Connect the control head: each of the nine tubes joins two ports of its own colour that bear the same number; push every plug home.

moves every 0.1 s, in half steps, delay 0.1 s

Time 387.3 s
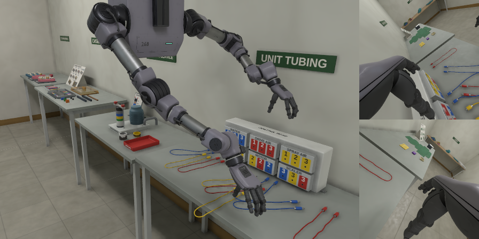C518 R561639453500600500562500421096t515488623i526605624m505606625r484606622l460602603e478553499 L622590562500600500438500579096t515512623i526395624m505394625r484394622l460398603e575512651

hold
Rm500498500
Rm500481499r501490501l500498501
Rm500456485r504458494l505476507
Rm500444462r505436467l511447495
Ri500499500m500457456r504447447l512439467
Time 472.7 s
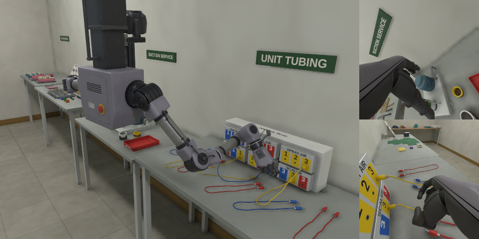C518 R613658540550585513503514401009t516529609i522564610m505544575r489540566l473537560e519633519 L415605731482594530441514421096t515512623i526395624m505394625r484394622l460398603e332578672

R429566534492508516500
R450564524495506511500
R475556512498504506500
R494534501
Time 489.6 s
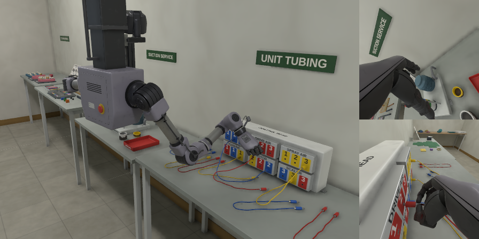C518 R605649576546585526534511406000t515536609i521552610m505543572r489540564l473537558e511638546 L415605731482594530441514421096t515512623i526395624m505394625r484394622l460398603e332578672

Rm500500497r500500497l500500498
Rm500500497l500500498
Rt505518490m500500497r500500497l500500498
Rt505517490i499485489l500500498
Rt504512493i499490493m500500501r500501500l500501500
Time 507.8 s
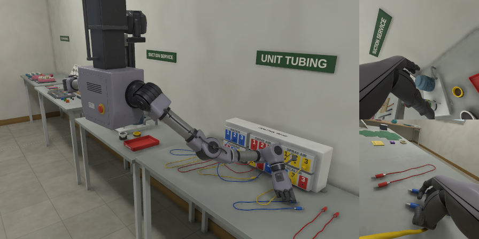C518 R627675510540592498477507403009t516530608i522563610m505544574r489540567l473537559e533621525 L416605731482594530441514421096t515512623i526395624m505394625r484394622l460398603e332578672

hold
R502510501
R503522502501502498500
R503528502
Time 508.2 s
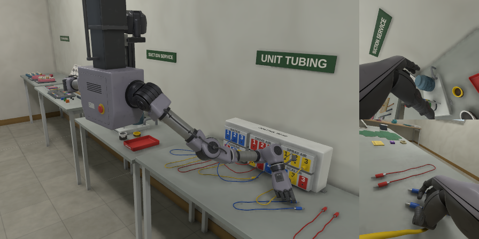C518 R627677510540592498477507403009t516530608i522563610m505544574r489540567l473537559e533621527 L416605731482594530441514421096t515512623i526395624m505394625r484394622l460398603e332578672

R503524502
R502514501
hold
hold
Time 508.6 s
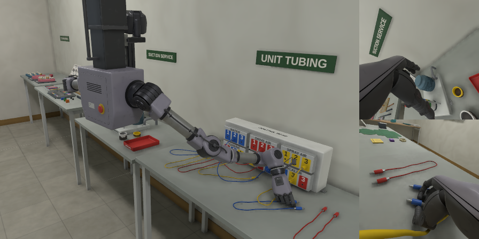C518 R628680510541591498476508403008t516530608i522563609m505544574r489540567l473537559e534620529 L416605731482594530441514421096t515512623i526395624m505394625r484394622l460398603e332578672

Rt500501500i500498500
Rt500504500i500495500
hold
Ri500495500
Rt500498500i500499500
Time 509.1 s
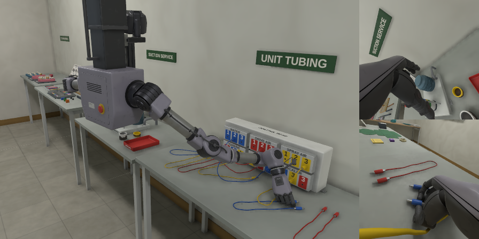C518 R628681510541591498476508403003t516533608i522559610m505544574r489540567l473537559e534620529 L416605731482594530441514421096t515512623i526395624m505394625r484394622l460398603e332578672

Rt500502499i500496498m500500499r500501499l500500499
Rt500507497i499492496m500500497r500500497l500500498
Rt501511496i499490495l500500497
Rt501509497i500492496m500500497r500500497
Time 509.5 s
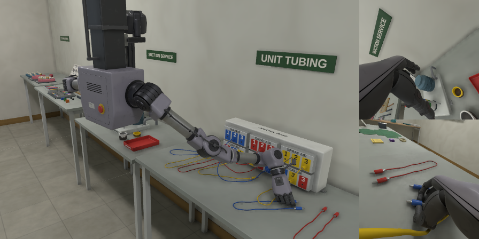C518 R628681510541591498476508403002t516533607i522557609m505544572r489540565l473537558e534620529 L416605731482594530441514421096t515512623i526395624m505394625r484394622l460398603e332578672

Rt501510497i499491496m500500497r500500497l500500498
Ri499491495m500500497r500500497l500500498
Rm500500497r500500497l500500498
Rt502510496i499490494m500500497r500500497l500500498
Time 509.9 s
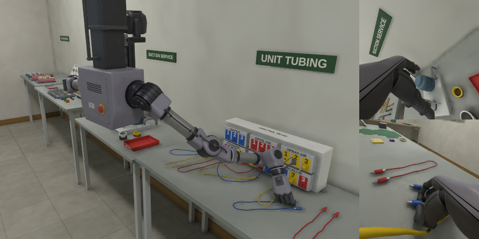C518 R628681511541591498476508403001t515534607i522556609m505544569r489540561l473537555e534620529 L416605731482594530441514421096t515512623i526395624m505394625r484394622l460398603e332578672

R496500499
R488482499m500500497r500501497l500501498
R481456499t502509497i499492496m500500497l500501498
R484426499500496500500t502508497
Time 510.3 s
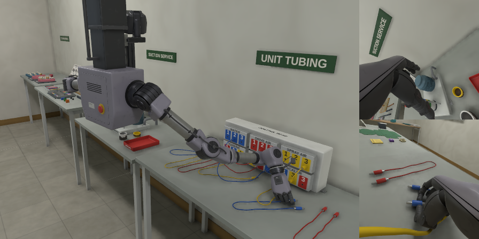C518 R626678511541591498476508403001t514534608i522556609m505544565r488541558l473538553e533622527 L415605731482594530441514421096t515512623i526395624m505394625r484394622l460398603e332578672

R492408502500490500500t502509497i499491496m500501498r500501499l500501499
R496400514501484498500t503511496i499490495l500501499
R495400528501480498500t503511495i499489494r500502499
R494416549501476498500t503512495l500501499
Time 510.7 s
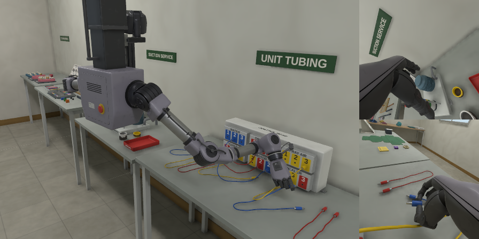C518 R624660513542591501484508402001t514534608i522556610m505545563r488542556l473539552e530623515 L416605731482594530441514421096t515512623i526395624m505394625r484394622l460398603e332578672

R494436566501470498500l500501499
R493472572501466498500
R493504568501464498500
R492532562502464497500t503510496i499490495
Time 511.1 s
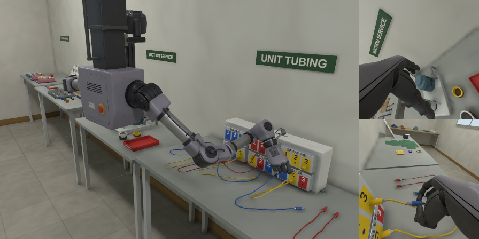C518 R623650526542590510506509401001t513535608i522556609m505545563r488543556l472540551e529623513 L416605731482594530441514421096t515512623i526395624m505394625r484394622l460398603e332578672

R493546560502466497500t503507497i499493496
R494564556502468497500t503506498i500494497
R495574554502470497500t503505498i500495497
R498580549501474498500t503506497i500494497
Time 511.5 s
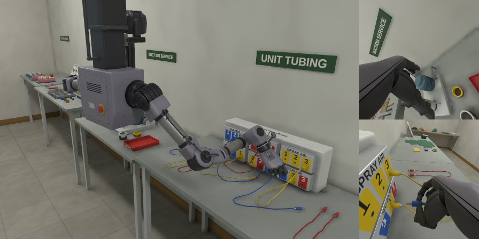C518 R622660539540589521529510405001t514534609i522556610m505545563r488543556l472540550e524629515 L416605731482594530441514421096t515512623i526395624m505394625r484394622l460398603e332578672

R506572545501478498500t502508496i499493496
R519550539501486498500t502509496i499492496
R526528529t502510496i499491495
R519512518t503511495i499490494
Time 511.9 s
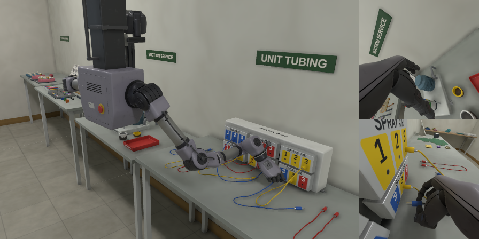C518 R624673548537589527542510410001t513534608i522556610m505545563r488543556l472540550e520633522 L415605731482594530441514421096t515512623i526395624m505394625r484394622l460398603e332578672

R510506507t503510496i499491495
Rt503506497i500494497
Rt503506498i500495498
hold
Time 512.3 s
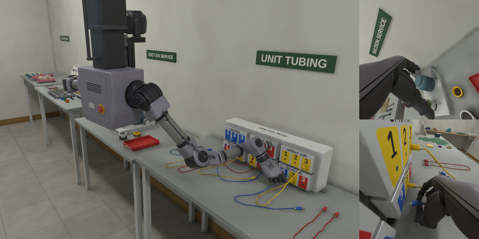C518 R626674549537589527542510410001t513534608i522556610m505545563r488543556l472540550e521632527 L415605731482594530441514421096t515512623i526395624m505394625r484394622l460398603e332578672

hold
hold
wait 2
R499498497
hold
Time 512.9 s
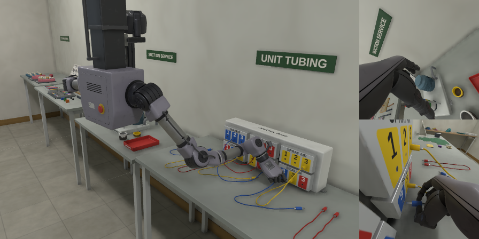C518 R626674549537589527542510410002t514534609i522556610m505545563r488543556l472540550e521632527 L415605731482594530441514421096t515512623i526395624m505394625r484394622l460398603e332578672

hold
hold
R502502501501504498500
R505502503501508498500
R505500503502510497500
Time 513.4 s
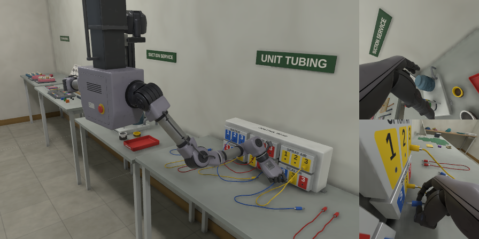C518 R626674549538589527541510409002t514534609i522556610m505545563r488543556l472540550e521632527 L415605731482594530441514421096t515512623i526395624m505394625r484394622l460398603e332578672

R507498504501510498500
R507500504
R509500508
R508500506
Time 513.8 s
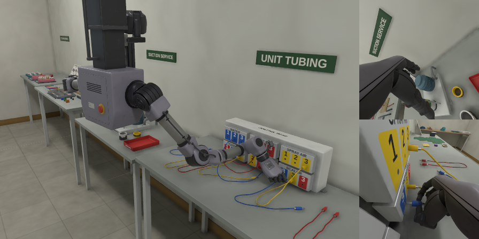C518 R627674550540588525535510407002t514534609i522556610m505545563r488543556l472540550e522632530 L415605731482594530441514421096t515512623i526395624m505394625r484394622l460398603e332578672

R505500503
hold
hold
hold
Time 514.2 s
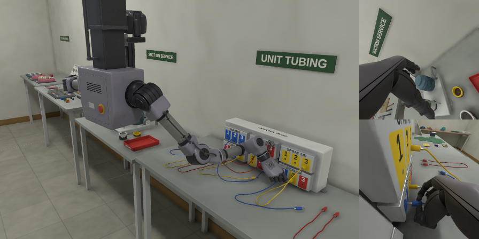C518 R628674550540588525535510407002t514534609i522556610m505545563r488543556l472540550e523631532 L415605731482594530441514421096t515512623i526395624m505394625r484394622l460398603e332578672

hold
hold
R502500501
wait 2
R506496506503506495500t502510495i499491494m500500501r500499501l500500501
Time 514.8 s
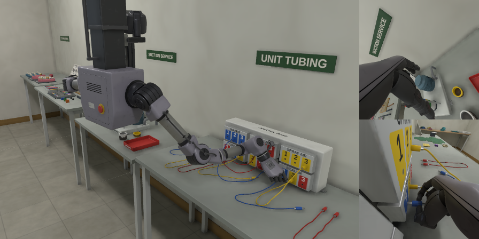C518 R628674550540588525535510407002t514534609i522556610m505545563r488543556l472540550e523631532 L415605731482594530441514421096t515512623i526395624m505394625r484394622l460398603e332578672

R509494511507512490500t503515493i499486491
R510492517511516488500t504518491i499484489r500500501
R512490522513518487500t506520489i499481487r500501500
R514486529514518486500t507523486i498478484m500500499
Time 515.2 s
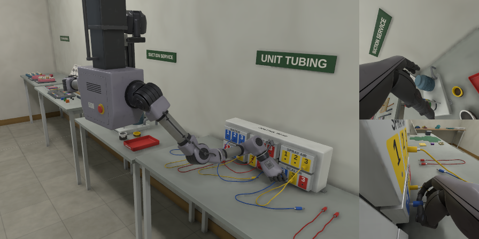C518 R629673551548584525528513405000t511536608i522556609m505545564r488542557l472540551e523631533 L415605730482594530441514421096t515512623i526395624m505394625r484394622l460398603e332578672

R518486531513516485500t509525484i498476481r500500499
R518486531512512486500t510527482i498473477
R520484535513508487500t512529479i498470473l500500499
R523482537
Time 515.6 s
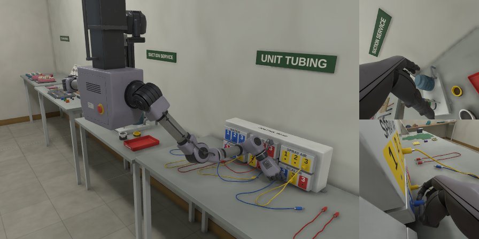C518 R630672554557578525518518403000t508540606i522558610m505545563r488543556l472540551e523631537 L415606730482594530441514421096t515512623i526395624m505394625r484394622l460398603e332578672

R526484537t513526481
R527484532i497466472
hold
R523484530
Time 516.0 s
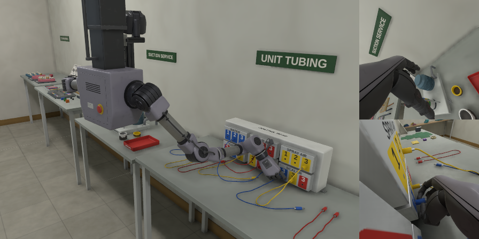C518 R631672555559577526517520404000t507545606i522561611m505545563r488543556l472540550e523630539 L415606730482594530441514421096t515512623i526395624m505394625r484394622l460398603e332578672

hold
hold
hold
R510492514t513520485i498468476m500499500l500500501
R502500501t509507494i498479487m500498503r500498504l500499504
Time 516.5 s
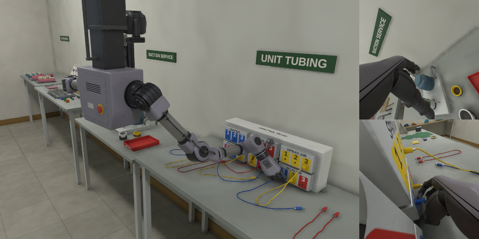C518 R632672556559577526517520404000t507545606i522561611m505546563r488543556l472540550e524630539 L415606730482594530441514421096t515512623i526395624m505394625r484394622l460398603e332578672

R498502496502498497500t505492501i500496497m500498508r500497507l501498507
R493498493t506493502i500495499m500499510r500499506l500499506
R478486486t506491502i500500499m500500510r500499507l500499505
R461476479499500502500t507489502i500503499m500501507r500500506
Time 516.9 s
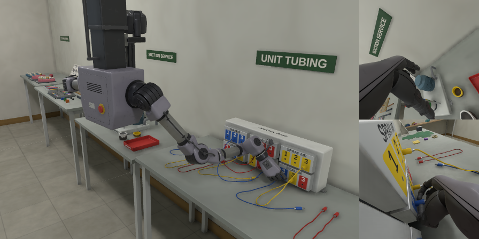C518 R631672554560575528519521404000t511538607i522560611m505543572r489541563l473538557e522632535 L415605731482594530441514421096t515512623i526395624m505394625r484394622l460398603e331578672

R438474485496504507500t504491501i500503498m500500502r500499504l500499502
R423480499491506513500t502496500m500500499r500500501
R414494524488510518500r500500499
R407506539485512526500
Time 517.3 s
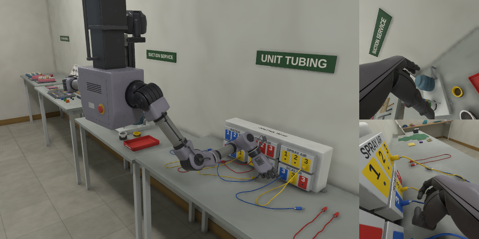C518 R617667552556579523515518403009t516529608i522563609m505543575r489540567l473537560e516636527 L415605731482594530441514421096t515512623i526395624m505394625r484394622l460398603e331578672

R407512549484514528500
R411516546484514528500
R437528533488510518500
R468538515493504510500
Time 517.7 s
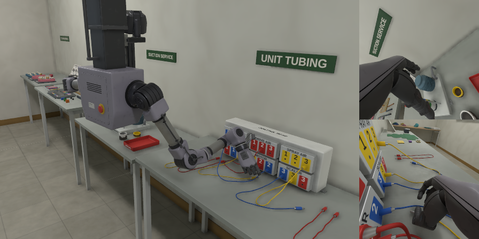C518 R599670561543590510503510401009t516529608i522563609m505543574r489540566l473537560e509640539 L415605731482594530441514421096t515512623i526395624m505394625r484394622l460398603e332578672

R489530505497502505500
R497514501
hold
hold
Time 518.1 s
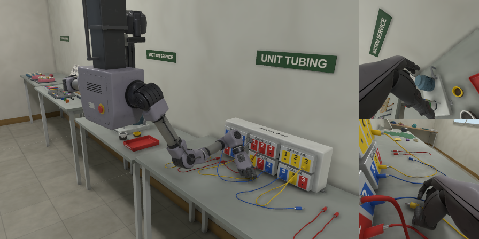C518 R596675562540591507502507400009t516529608i522563609m505543574r489540566l473537560e507641542 L416605731482594530441514421096t515512623i526395624m505394625r484394622l460398603e332578672

hold
hold
R502510508
R503522514502502501500
R503528507
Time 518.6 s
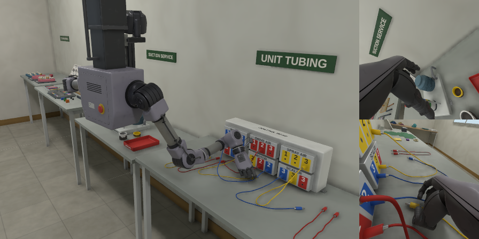C518 R596676562540591507502507400009t516529608i522563609m505543574r489540566l473537560e507641543 L416605731482594530441514421096t515512623i526395624m505394625r484394622l460398603e332578672

R504526493
R502516489
hold
hold
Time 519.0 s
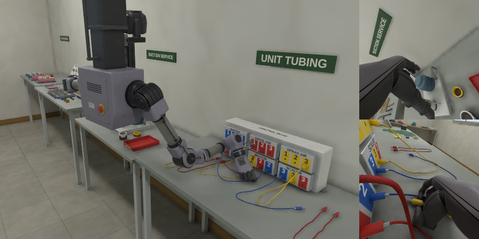C518 R597680562540591508501508400008t516529608i522562608m505543574r489540566l473537560e507640543 L416605731482594530441514421096t515512623i526395624m505394625r484394622l460398603e332578672

Rt500502500i500500501
Rt500505500i500497501
Ri500497501
Rt500504500i500496501
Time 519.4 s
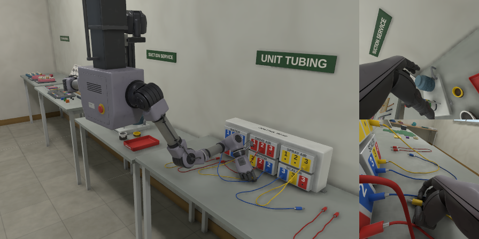C518 R597680562540591508501508400006t516531608i522561609m505543574r489540566l473537560e507640543 L416605731482594530441514421096t515512623i526395624m505394625r484394622l460398603e332578672

Rt500498500i500500501
Rt500503498i500497498m500500499r500500499l500500499
Rt500508497i499492496m500500497r500500497l500500497
Rt501511495i499490494
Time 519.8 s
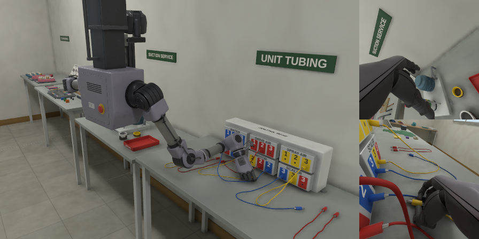C518 R597680562540591508501508400003t516532608i522559609m505543574r489540566l473537559e507640543 L416605731482594530441514421096t515512623i526395624m505394625r484394622l460398603e332578672

Ri499491496m500500497r500500497
Rt502510496i499491496m500500497r500500497l500500498
Rm500500497l500500498
Rm500500497r500500497l500500498
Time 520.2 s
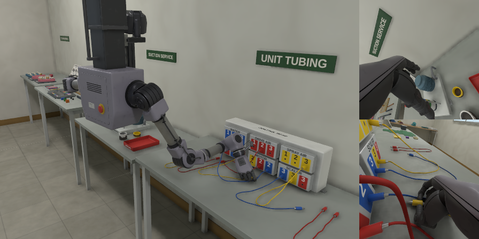C518 R597681562540591508501508400000t515535607i522557608m505543570r489540562l473537556e507640543 L416605731482594530441514421096t515512623i526395624m505394625r484394622l460398603e332578672

Rm500500497r500500497l500500498
R498498499
R489480498t502510496m500500497r500501497l500501498
R487456491501498498500
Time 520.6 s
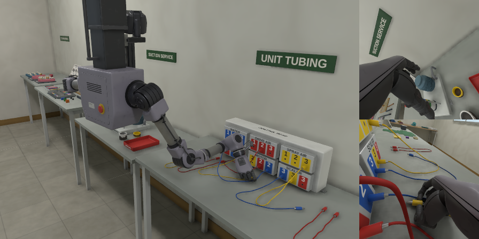C518 R597680562540591508501508400000t515535608i522557609m505543567r489540559l473537554e507640543 L416605731482594530441514421096t515512623i526395624m505394625r484394622l460398603e332578672

R511438481499488497500
R541430467501478496500i499490495m500501498r500501499l500501499
R562430462502472497500
R567432458502472497500
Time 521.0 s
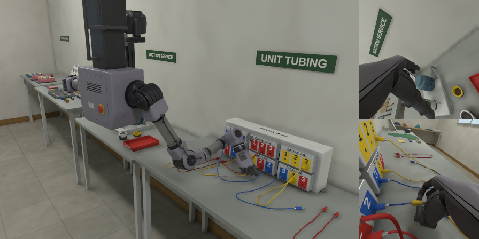C518 R599669558541591511509508401000t514535608i522557609m505544564r488541557l473539552e509640537 L415605731482594530441514421096t515512623i526395624m505394625r484394622l460398603e332578672

R568432459502470497500m500501499r500501499l500501499
R567434461502470497500
R568438464501472496500
R568444471501474496500
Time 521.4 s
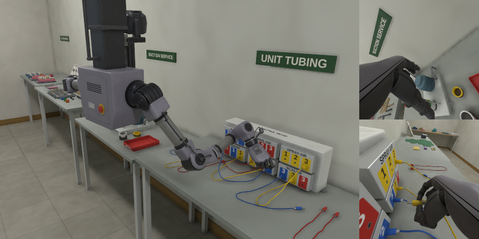C518 R613656550539590521529509405001t514535608i522557609m505545563r488543556l472540551e519634524 L416605731482594530441514421096t515512623i526395624m505394625r484394622l460398603e332578672

R558472493502484497500
R544500513501492498500
R525512517
R511506509
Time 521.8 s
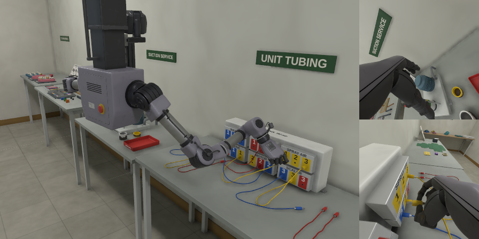C518 R625649548538589526541510409001t514535608i522557609m505545563r488543556l472540551e526628521 L416605731482594530441514421096t515512623i526395624m505394625r484394622l460398603e332578672

hold
hold
hold
hold
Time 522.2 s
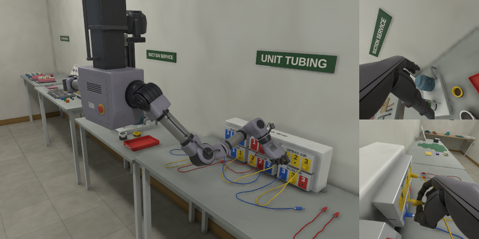C518 R626650549538589526542509410001t514535608i522557609m505545563r488543556l472540551e526628523 L416605731482594530441514421096t515512623i526395624m505394625r484394622l460398603e332578672

hold
R498500499
hold
hold
hold
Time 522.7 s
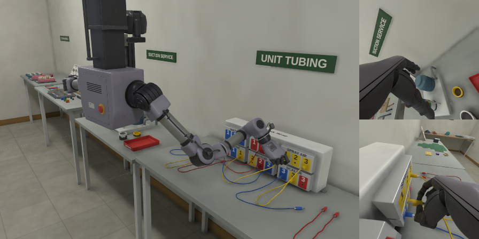C518 R626650549538589526542509410001t514535608i522557609m505545563r488543556l472540551e526628523 L415605731482594530441514421096t515512623i526395624m505394625r484394622l460398603e332578672

R502502501501504498500
R502502504502508497500
R503504507505510496500
R504502505505510496500
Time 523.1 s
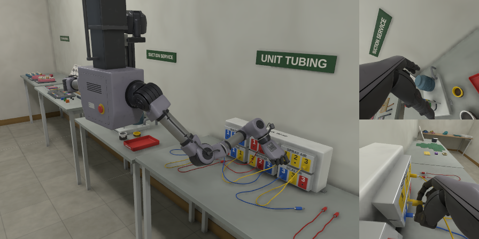C518 R626650549540588526539510408001t514535608i522557609m505545563r488543556l472540551e526628524 L415605731482594530441514421096t515512623i526395624m505394625r484394622l460398603e332578672

R506502506
R509500508
R507500507
R505500503
